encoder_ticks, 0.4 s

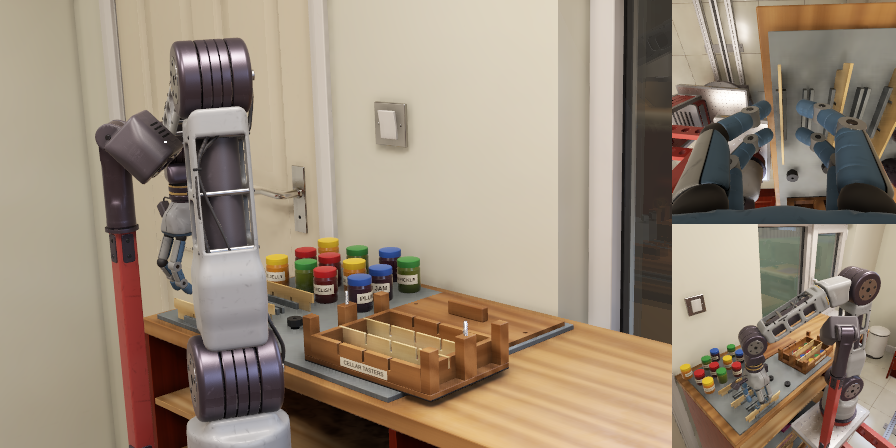R joints -70 -1 118 0 63 64, 452 360 86, 1 0 -100, 99 10 1, 27, tips 19 -21 146, 18 22 147, -18 22 147, -18 -22 146. Torso joints 246. Base. Camera -418 -1314 601, 56 80 -22, 81 -59 -5
1250,2034,3392,2042,2767,2782,27,19,-21,146,18,22,147,-18,22,147,-18,-22,146,246,0,0,2048

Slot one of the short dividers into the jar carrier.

1239,2056,3400,2047,2732,2793,27,19,-21,146,18,22,146,-18,22,147,-18,-22,147,246,0,0,2048
